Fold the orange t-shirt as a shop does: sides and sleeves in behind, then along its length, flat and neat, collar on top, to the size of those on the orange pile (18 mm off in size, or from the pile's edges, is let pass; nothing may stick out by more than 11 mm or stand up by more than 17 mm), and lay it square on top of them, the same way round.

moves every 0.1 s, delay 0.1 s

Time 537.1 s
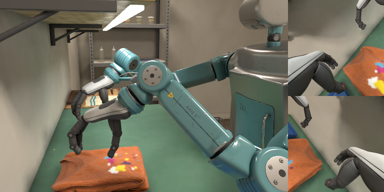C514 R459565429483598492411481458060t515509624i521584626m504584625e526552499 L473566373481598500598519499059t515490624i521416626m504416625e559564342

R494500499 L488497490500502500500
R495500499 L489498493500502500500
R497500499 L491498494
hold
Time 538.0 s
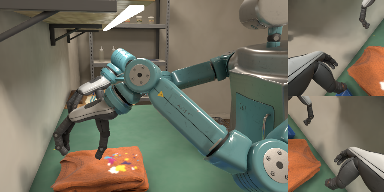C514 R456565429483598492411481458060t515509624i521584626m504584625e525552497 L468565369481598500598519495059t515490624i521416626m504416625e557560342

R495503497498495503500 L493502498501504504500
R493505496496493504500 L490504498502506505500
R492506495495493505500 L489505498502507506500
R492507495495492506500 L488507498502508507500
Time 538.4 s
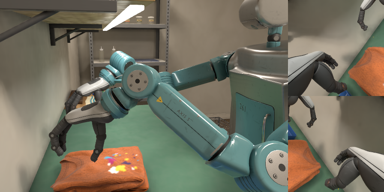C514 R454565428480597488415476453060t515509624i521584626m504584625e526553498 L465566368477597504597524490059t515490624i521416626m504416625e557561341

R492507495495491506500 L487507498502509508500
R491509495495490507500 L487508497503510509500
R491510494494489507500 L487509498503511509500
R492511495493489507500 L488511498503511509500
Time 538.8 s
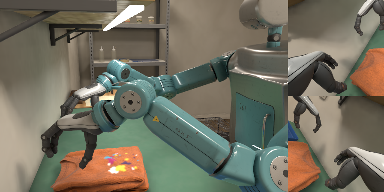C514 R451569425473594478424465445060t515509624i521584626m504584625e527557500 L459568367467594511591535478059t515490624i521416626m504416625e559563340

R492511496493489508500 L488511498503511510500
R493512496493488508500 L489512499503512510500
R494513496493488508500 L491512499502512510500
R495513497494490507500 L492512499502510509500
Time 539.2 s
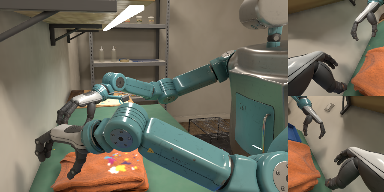C514 R447573422468588464439452437060t515509624i521584626m504584625e529561501 L453573367457588521581548465059t515490624i521416626m504416625e560565341

R496513497496492505500 L493512500502507507500
R496512497498496503500 L495512502501504504500
R497513496 L496513502
R498513497 L496514502500501500500
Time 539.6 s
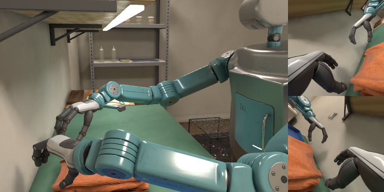C514 R445578421466582455451443434060t515509624i521584626m504584625e530563499 L450578368451582529571557458059t515490624i521416626m504416625e559566343

R498513497 L496513501
R499512497 L497511502
R500511498 L498511502
R500509499 L498510501
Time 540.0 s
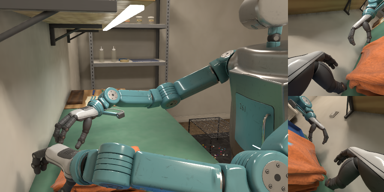C514 R444584419466582455451443434060t515509624i521584626m504584625e531565496 L449583368451582529571557458059t515490624i521416626m504416625e558566346

R500508499 L499508501
R500505500 L499504501
L500502500
R500500500 L500500500
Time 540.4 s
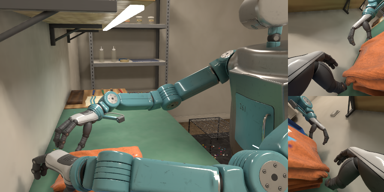C514 R444587419466582455451443434060t515509624i521584626m504584625e531566495 L448587369451582529571557458059t515490624i521416626m504416625e558567347

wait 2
R500500499 L500501501
R501500498 L500501502
R502500497 L501502502
R502500496 L501502503
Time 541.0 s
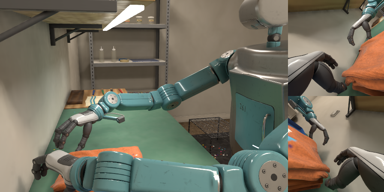C514 R444587419466582455451443434060t515509624i521584626m504584625e531566495 L448587369451582529571557458059t515490624i521416626m504416625e558567347

R502500496e499499501 L500501503
R502500496e499499501 L500500504
R502500496e500499499 L500500505
R502500494e500500497 L500500505
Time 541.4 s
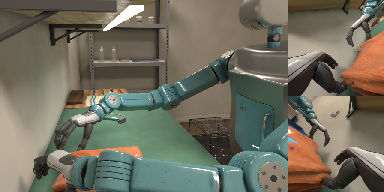C514 R445587417466582455451443434060t515509624i521584626m504584625e531566495 L448588371451582529571557458059t515490624i521416626m504416625e558568348

R502501494e500500497 L500500505
R501501495 L499501504
R501499496 L499500504
R501499496 L499500504
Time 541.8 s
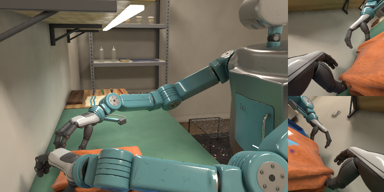C514 R446587414466582455451443434060t515509624i521584626m504584625e531566494 L448588373451582529571557458059t515490624i521416626m504416625e558568348

R501500496 L499500504
R500500496 L499500503
R500500498
hold
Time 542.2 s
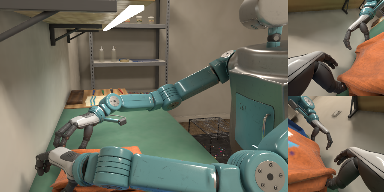C514 R446587413466582455451443434060t515509624i521584626m504584625e531565493 L448588374451582529571557458059t515490624i521416626m504416625e558568349

Lt500501500
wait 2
R499500503 L500500498
R498500505 L501500496
R498500508 L501500494
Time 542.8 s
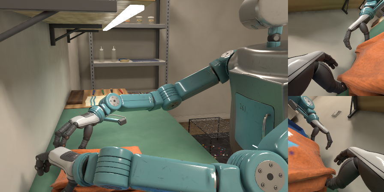C514 R446587414466582455451443434060t515509624i521584626m504584625e531565493 L448588374451582529571557458060t515491624i521416626m504416625e558568349

R498500509 L502500493
R499500509 L503499492
R501500508 L504499492
R504500506 L506500494
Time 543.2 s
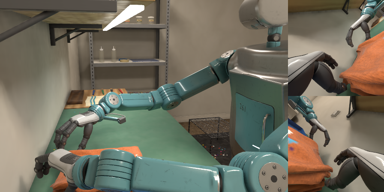C514 R445587417466582455451443434060t515509624i521584626m504584625e531566495 L449587371451582529571557458060t515491624i521416626m504416625e558568348

R507500505 L509500496
R509500506 L514499499e514510487
R510500506 L518499501
R510501506 L519500503
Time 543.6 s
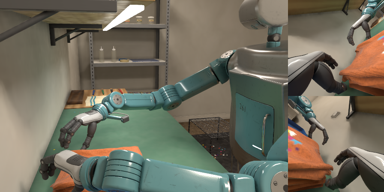C514 R448587420466582455451443434060t515509624i521584626m504584625e533567499 L454587369451582529571557458060t515491624i521416626m504416625e562571344

R509500504 L518500504
R508500502 L515500505
R507501500 L513501504
R506501500 L511501504
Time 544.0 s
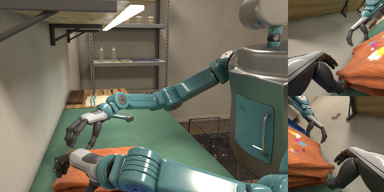C514 R452587421466582455451443434060t515509624i521584626m504584625e535570504 L461587371451582529571557458060t515491624i521416626m504416625e569576340

R505500499 L509500504
R503500498 L505500503
R502501497 L502501503
R501501495 L500501503
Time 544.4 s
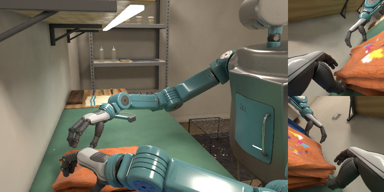C514 R454587421466582455451443434060t515509624i521584626m504584625e535571505 L464587372451582529571557458060t515491624i521416626m504416625e572578339

R501500495 L499500504
R501499495 L499500504
R502500494 L500500505
R502500494 L500500505
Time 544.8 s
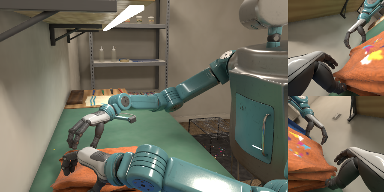C514 R454587418466582455451443434060t515509624i521584626m504584625e535571503 L464588374451582529571557458060t515491624i521416626m504416625e572578339

R502500494 L499500504
R501500494 L499500504
R501500495 L500500504
R501500496 L500500504
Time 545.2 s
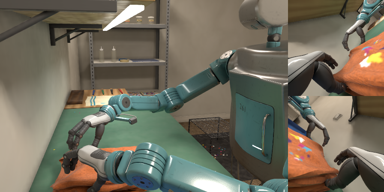C514 R455587416466582455451443434060t515509624i521584626m504584625e535571502 L463587376451582529571557458060t515491624i521416626m504416625e571579340

R501500497 L500500503
hold
R500500499
hold
hold
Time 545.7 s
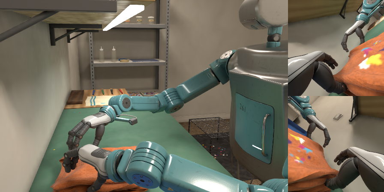C514 R455587415466582455451443434060t515509624i521584626m504584625e535571501 L464587377451582529571557458060t515491624i521416626m504416625e571579340

R500500502 L500500498
R499500504 L501500497
R499500506 L502500495
R499499507 L502500494
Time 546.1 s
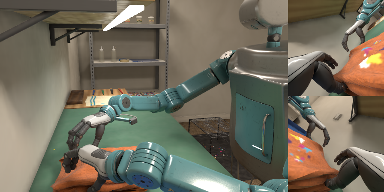C514 R455587416466582455451443434060t515509624i521584626m504584625e535571501 L464587376451582529571557458060t515491624i521416626m504416625e571579340

R500499508 L502499494
R500499508 L503499494
R500499507 L503498494
R500496507 L503495494
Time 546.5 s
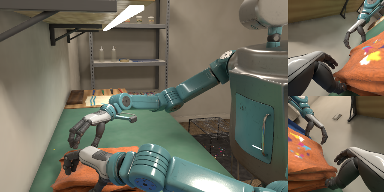C514 R455587419466582455451443434060t515509624i521584626m504584625e536571504 L465587373451582529571557458060t515491624i521416626m504416625e572579339

R501490508 L503489494
R501484508 L504484493
R501481508 L504480494
R501481507 L503480496500499499500
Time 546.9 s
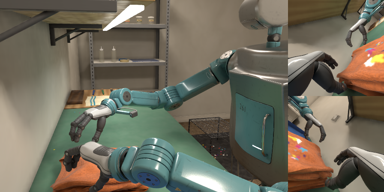C514 R456582422466582455451443434060t515509624i521584626m504584625e536570507 L466582371451582529571557458060t515491624i521416626m504416625e573578336

R502482505503505496500 L502482498498495495500
R501483505506510493500e493488500 L501483498497490491500
R500484504507513491500e492487496 L500484499497487489500
R500486504508514491500 L499485500497486489500
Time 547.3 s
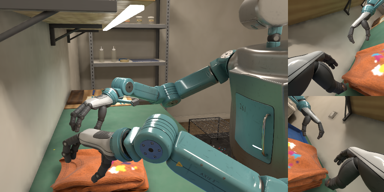C514 R456575425468587462441450436060t515509624i521584626m504584625e534567509 L467574369456587522579549464060t515491624i521416626m504416625e571574334

R500486504507513491500 L499487500497487489500
R500486503507512492500 L500488499497487490500
R500488503507512493500 L500489499497488491500
R500489502506511493500 L499490500497489491500
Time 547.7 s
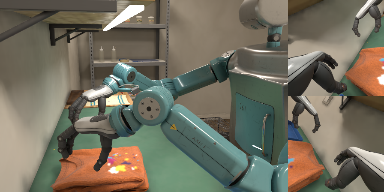C514 R456569427473594478424465445060t515509624i521584626m504584625e530561504 L468569369467594510592534479060t515491624i521416626m504416625e565569337

R499491502506510493500 L499491501497490491500
R500493502506509494500 L499493501497491492500
R500494501505507495500 L499495500498493494500
R500494500503506496500 L499496500499494495500
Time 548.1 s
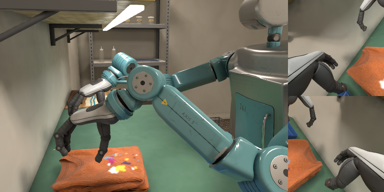C514 R457566429480597489414477455060t515509624i521584626m504584625e527555499 L468566368478597502597522491060t515491624i521416626m504416625e559563340

hold
R499499500501501499500 L500499501499499499500
hold
R500500500 L500499500500500500500
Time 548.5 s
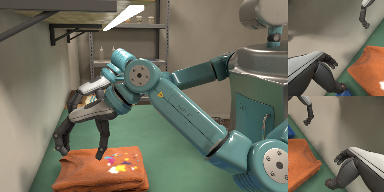C514 R456564429483598492411481458060t515509624i521584626m504584625e526552496 L468565369481598500598519495060t515491624i521416626m504416625e557560342

hold
R500502499499497501500
R500504498498495502500
R500506497498493502500
